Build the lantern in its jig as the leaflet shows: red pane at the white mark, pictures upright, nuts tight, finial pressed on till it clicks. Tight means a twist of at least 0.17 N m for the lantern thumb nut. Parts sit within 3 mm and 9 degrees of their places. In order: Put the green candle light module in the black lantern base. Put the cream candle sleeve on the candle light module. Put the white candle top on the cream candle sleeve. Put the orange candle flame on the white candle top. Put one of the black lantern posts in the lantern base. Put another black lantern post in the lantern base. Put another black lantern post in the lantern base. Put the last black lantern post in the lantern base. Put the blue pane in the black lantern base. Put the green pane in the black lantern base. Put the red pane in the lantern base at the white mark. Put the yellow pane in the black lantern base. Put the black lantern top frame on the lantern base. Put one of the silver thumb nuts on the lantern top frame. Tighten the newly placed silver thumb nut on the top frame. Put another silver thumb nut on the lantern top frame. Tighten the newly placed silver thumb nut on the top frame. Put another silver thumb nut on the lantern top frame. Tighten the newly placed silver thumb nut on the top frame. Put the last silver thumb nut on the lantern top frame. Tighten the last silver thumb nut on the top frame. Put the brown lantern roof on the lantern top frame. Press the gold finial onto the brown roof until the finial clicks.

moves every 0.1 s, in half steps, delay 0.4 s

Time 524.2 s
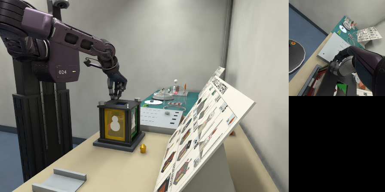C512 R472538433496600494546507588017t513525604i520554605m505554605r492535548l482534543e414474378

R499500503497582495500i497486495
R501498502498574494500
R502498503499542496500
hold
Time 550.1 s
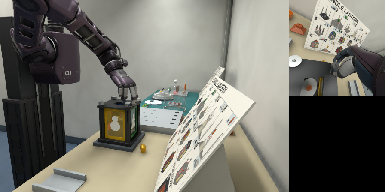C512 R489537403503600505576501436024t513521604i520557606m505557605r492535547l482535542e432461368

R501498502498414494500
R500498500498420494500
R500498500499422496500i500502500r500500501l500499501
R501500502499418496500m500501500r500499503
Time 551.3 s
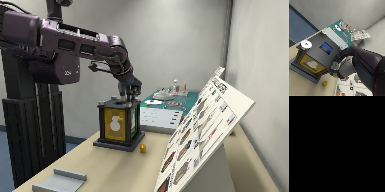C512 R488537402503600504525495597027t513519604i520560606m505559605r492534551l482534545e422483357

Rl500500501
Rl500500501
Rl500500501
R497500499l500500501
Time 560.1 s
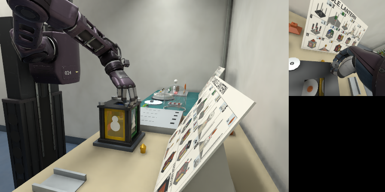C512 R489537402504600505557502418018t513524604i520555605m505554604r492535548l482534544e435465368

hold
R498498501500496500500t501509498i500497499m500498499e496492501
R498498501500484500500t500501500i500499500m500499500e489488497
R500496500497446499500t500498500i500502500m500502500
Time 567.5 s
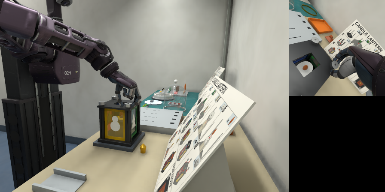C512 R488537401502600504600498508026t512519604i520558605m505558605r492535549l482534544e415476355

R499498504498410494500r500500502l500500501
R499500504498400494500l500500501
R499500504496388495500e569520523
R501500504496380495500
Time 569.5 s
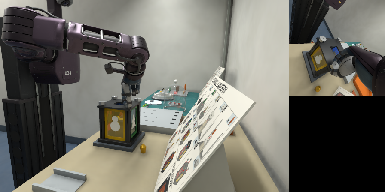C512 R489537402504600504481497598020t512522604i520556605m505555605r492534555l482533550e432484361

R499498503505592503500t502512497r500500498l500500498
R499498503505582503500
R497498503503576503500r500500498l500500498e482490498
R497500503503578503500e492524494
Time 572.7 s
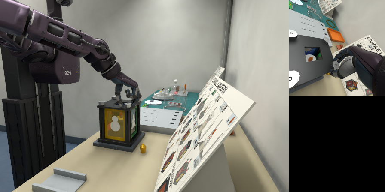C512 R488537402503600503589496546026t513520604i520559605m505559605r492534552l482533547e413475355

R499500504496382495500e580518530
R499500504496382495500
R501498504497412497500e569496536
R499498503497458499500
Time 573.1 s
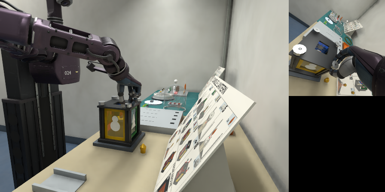C512 R488537401503600504547495588026t513520604i520559605m505559605r492534554l482533549e418482355

Rr500500501
R496500501
hold
hold
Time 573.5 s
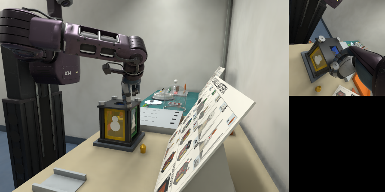C512 R489537402503600505475496597026t513520604i520559605m505559605r492534555l482533549e433485362

Rt499502500i500498500m501498500
R501500504t499505500i500496500m501496500
Ri500496500m500496500
R499500503500506500500t500505500i500495500m500496500
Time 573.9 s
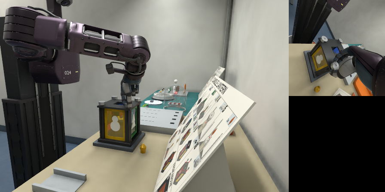C512 R488537401504600505470497595026t513520604i520559605m505559605r492534556l482533550e434484362

R499498503501540502500t500503500i500499500m500499500
R498498501503578503500t501509498i500497499m500497499r500500498l500500499e437490469
R498500501503602503500t502514496i499495498m500495498l500500498
R498498501503608503500t502514495i499493497m499494497r500500497
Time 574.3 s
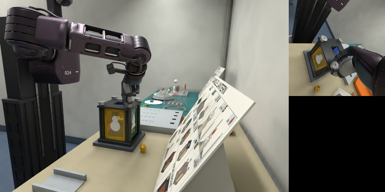C512 R489537402503600504470497595021t513522605i520556605m506556605r492534556l482533550e434484363

R499498503504604505500t503515495i498490497m499492497l501500498
R499498504505596503500t503514496r500500498l501501498e447466488
R499498504505588503500r500500498
R499498504503578503500i499491498r500500498l500500498
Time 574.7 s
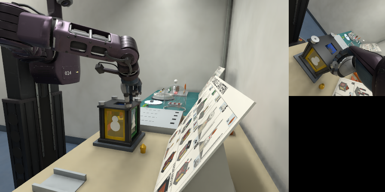C512 R489537401503600504514496599018t512525604i520556605m506555605r492534554l482533549e425483358

R499498503503574503500e485488499
R499498504503578503500m500494498r500500498l500500498e489526491
R499498503503586503500
R501498502503592503500
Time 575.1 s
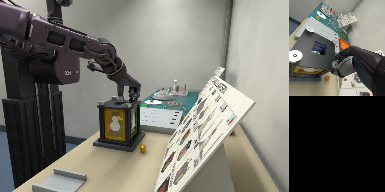C512 R489538401503600504573495568017t512524604i520555605m505554605r492534552l483534546e414477355

R501498502503600503500r500501498l500501499
R501498502504606505500e568488526
R501498504504608505500e587454547
R501498504502610506500e599424568
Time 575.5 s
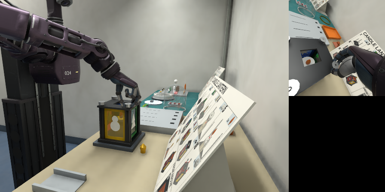C512 R488537402503600505598496521017t511524604i520555605m505554605r492534550l482533544e413478355

R501498504500610506500e598406590
R501498502500590506500t504516495r499501499l500501499e575418585
R500498500499552503500
hold
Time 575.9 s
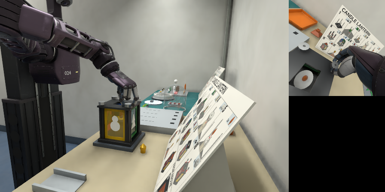C512 R488537402504600506588500453017t511524604i520554605m505554605r492535548l482534543e425474359

R500498500
hold
Rt503513496i498494498m500496499r500501500
R501498502501496502500t501505499i499498500m500498500e497492503
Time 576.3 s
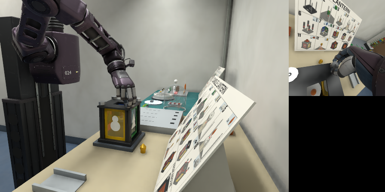C512 R489537402504600505547502412017t511524604i520554605m505554605r491535547l482535543e439460374

R501498502500486500500t500499500i500501500m500501500r500499500e490486501
R501498502497450499500t500497500i501503500m500503500r500499500
R501500502497410497500t500497500i501504500m500505500
R498500501496388495500e408558415
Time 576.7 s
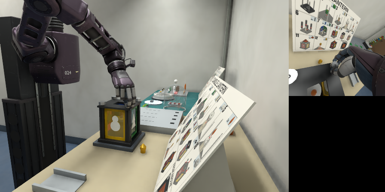C512 R489537402504600504546502411017t512524605i520554605m505553605r491536547l482535542e440460374

R496500501496382495500i500502500m500501500e395590409
R496500499496384495500m500501500r500500501l500499502e399590426
R498500501496388495500r500499503
R501500502498398494500m501501500r500499506l501498505
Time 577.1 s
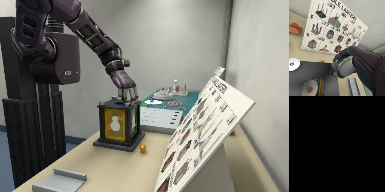C512 R489537402503600505572501430024t512520605i521557605m505556605r491535547l482535542e434459370

R503498503498414494500l500499503
R503498501498422494500t501500500i499500500e490508495
R502498499499426496500r500500502l500500501
R500500500499424496500r500500502l500500501
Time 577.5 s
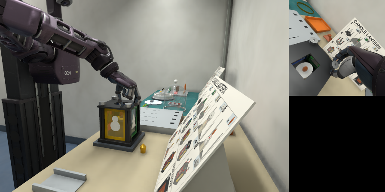C512 R488538401502600504600498504027t512519605i521559605m505558605r491535548l482535544e416474356

R501500502499420496500
R499498504498412494500l500500501
R499498504496396495500r500500501l501500501e556528515
R499498504496384495500l501500501
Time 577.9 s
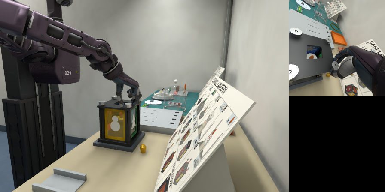C512 R489537401503600504583495556027t513519605i520559605m505559605r491534553l481533547e414475355

R501500504496380495500l501500501e587512538
R499500504496404495500l500500501
R499498503497450497500
R496498501498484501500
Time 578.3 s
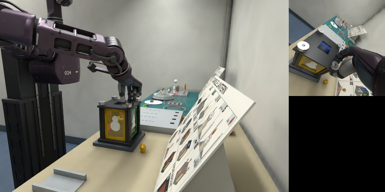C512 R489537401503600504535495594027t513519605i520559605m505559605r491534555l482533548e420482356

R496500501
hold
hold
hold
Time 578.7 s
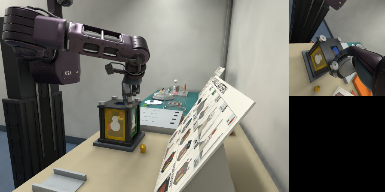C512 R489537402504600505472496596027t513519605i520559605m505559605r491534556l482533549e433484362

Rt500506500i500495500m500496500
hold
Rt500506500i500495500m500495500
Rt500502499i500499499m499500500
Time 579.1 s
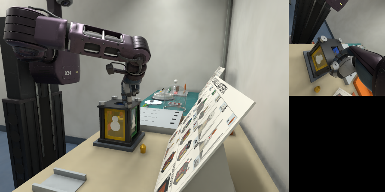C512 R489537402503600505472496596027t513519605i520559605m505559605r491534556l482533549e434484362

Rt500508498i500496499m500498499r500500499
Rt501513496i499494498m500495498r500500497l501500498
Rt501516495i499492498m500493497
hold
R499498503500522500500i499492498r500500498l500500498
R499498503501560502500r500500498
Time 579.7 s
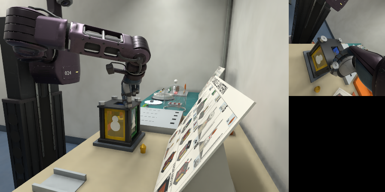C512 R489537402503600505472496596021t513523605i520556605m505556605r491534555l482533549e434484362

R499498503503592503500r500500498l500500498e430488467
R501498502503604503500
R501498502503604503500m500493498r500500498l500501498
R501498502503602503500e439474482
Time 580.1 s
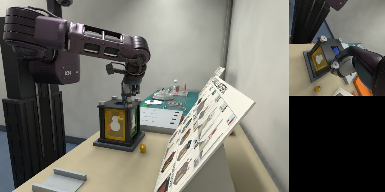C512 R489537401503600504476496597018t513524604i520555605m505556605r492534553l482533547e433484362

R501498502505596503500
R501498502505584503500t502514496i498491497r500501498l500501498
R501500502505578503500e480484498
R501500502504578505500e490514495
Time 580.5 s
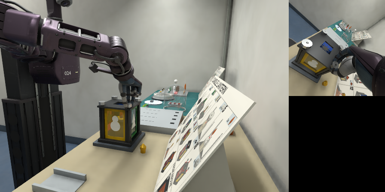C512 R489537401503600503541496591018t513525604i520555605m506556605r492534550l482534545e420481356

R501500502504586505500e500534494
R502498499503594503500
R502498499503600503500i499492498r500501499
R503498501503606503500e565490523
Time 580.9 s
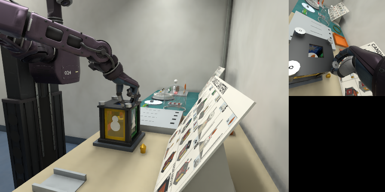C512 R488537402504600504586495551018t513524604i520555605m506556605r492534548l482535543e413475355

R503498501504606505500e584460542
R501500502504606505500e592426560
R501498502502606506500e592404579
R500498500501596504500e579414585
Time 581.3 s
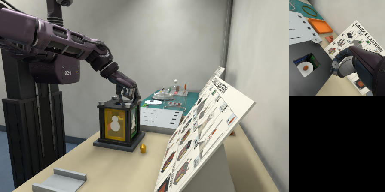C512 R488537402503600505600497491018t513524604i520555605m506555605r492535547l482535543e416480355

R500498500499558503500
hold
R497498499501504502500
hold
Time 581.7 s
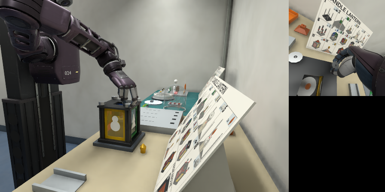C512 R489537402504600505568501427018t513524605i520554605m506555605r492535547l482535542e434468366

Rt502515496i499494498m499495498r500501500
R501498502500496500500t501507498i500497499m500498499e499490503
R499498503500490500500t500499500i500501500m500501500r500499500e494486502
R498498501499458498500t500498500i500503500m500503500r500499500e471490482
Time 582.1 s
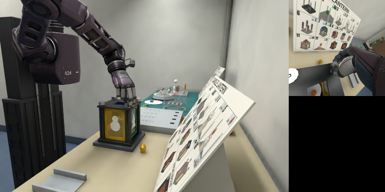C512 R489537402504600504547502412018t513523605i520554605m506555605r492535547l482535542e439462373

R499500503499418498500t500497500i500504500m500504500
R499500503497390497500e411550422
R497500503496380495500i500502500m500501500e395586413
R498500501496382493500i500501500r500500501l500499503e397592427
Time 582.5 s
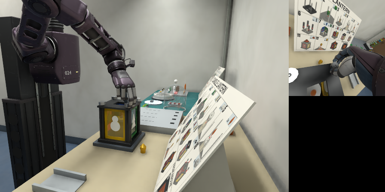C512 R489537402504600504550502413020t513522605i520554605m506555605r492536547l482535542e439461373

R498500501496386493500m500500501r500499505l500499502
R499500503498396494500r500499504l501498505
R501498502498408494500l500499502
R503498501498418494500r500500502e487512494
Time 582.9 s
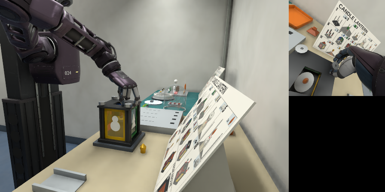C512 R489538402502600505593500462026t513519605i520558605m506559605r492535547l482535542e424469361

R504498499498422494500l500500501
R502498499499420496500r500500502
R501498502499418496500
R499498504499408496500r500500502l500500501
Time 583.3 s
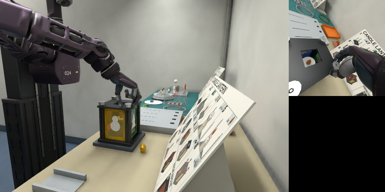C512 R488538402502600504594496533027t513519605i520559605m506559606r492534551l482533547e413475355

R499500504496396495500l500500501e561524518
R499500504496386493500r500500502l500500501
R501498504496382493500l501500502e587508538
R501498504499406496500
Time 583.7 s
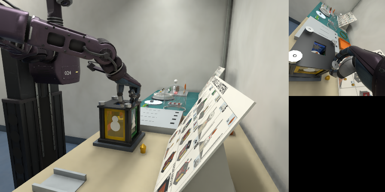C512 R489538401503600504563495577027t513519605i520559605m506559606r492534553l482533548e415480355

R499498503497448499500e539494523
hold
hold
R499500503
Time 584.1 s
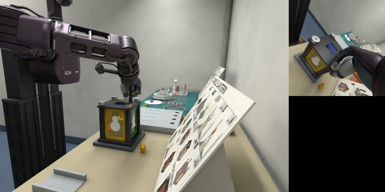C512 R489537401504600504493496600027t513519605i520559605m506559606r492534555l482533549e429484360

Rt500506500i500496500m500494500
R499500503
R498500501t500506499i500496500m500494499
Rt500501499i500495500m500499499
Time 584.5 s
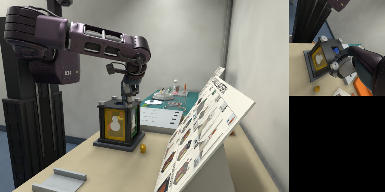C512 R489537401504600505470497595027t513519605i520559605m506559606r492534555l483533550e434484362

R498500501500508500500t500505499i500498500m500496499
R498500501501542502500t501511498i499496499m499493498r500500498l500500499
R498500501503578503500t501516496i499494498m499491497l500500498e437492469
R498498501503602503500t502516495r500500497
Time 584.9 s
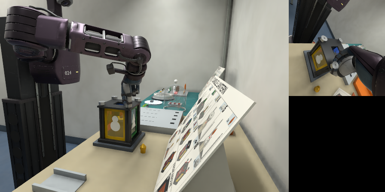C512 R489537402504600504470497595020t513523605i520556605m506555606r492534555l483533550e434484362

R498498501504606505500i499493497m500491496l500500498
R499498503506602504500r500500498l500500498e434480478
R499498503505598503500r500500498
R499498503503590503500t502514496r500500498l500500498
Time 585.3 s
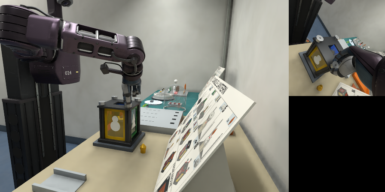C512 R489538401503600504496496600018t512524605i520555606m505555606r492534554l482533549e429483359

R499498503503580503500
R499498503503576503500i498492498r499500498l500501498e485490499
R499498503503580503500e492516496
R499500503503588503500
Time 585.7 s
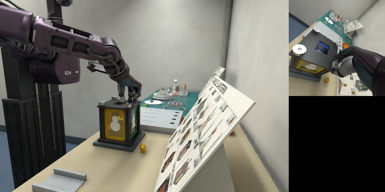C512 R489538401503600504562495578017t513525604i521555605m505555606r492534552l482533547e416479355

R501498502503596503500r500501498l500501498
R501498502503602503500
R501498502503606503500e570488527
R501498502503608503500e587458547
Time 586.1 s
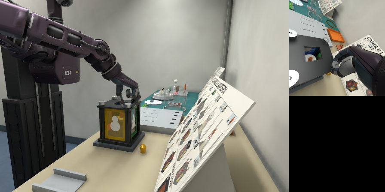C512 R488538401503600504594496535017t513525604i520555605m505555605r492534549l482534545e412476355

R501498502504606505500e592422568
R501498502504608505500m500492497r500501499e594404591
R500498500501586504500e570420582
R500498500499548503500
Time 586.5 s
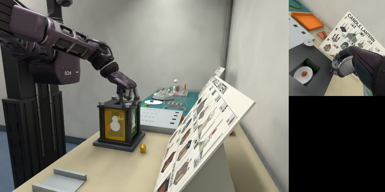C512 R488538401503600505594499467017t513525605i520555605m505554605r492535548l482535543e421477357

hold
hold
R498498501500494500500t501511497i499497499m500496499r500501500e497492503
R499498503500482500500t500504499i500499500m500499500r500501500e489486497
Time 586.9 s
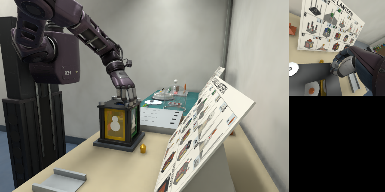C512 R489538402504600505552502414017t513524605i520554605m505554605r492535547l482535543e438461372

R500498500499448498500t500499500i500501500m500501500r500499500
R499498503499412496500t499497500i500503500m500504500r500499500
R499498503497392497500t499496500i500504500m500505500e409558419
R497500503496384495500i500504500e397592412
